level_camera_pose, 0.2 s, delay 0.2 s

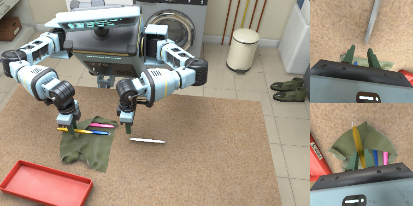R -336 920 768, 0 100 0, 13 0 99, 19. L -101 923 786, 0 100 1, -11 1 -99, 38. Base. Camera 995, 0 70 71, 100 -1 0
R416730442500600500513500599019 L475731446500600501489501401038 B500500500

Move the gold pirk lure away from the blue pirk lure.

R390731449500600500513500599008 L451731449500600500489500401038
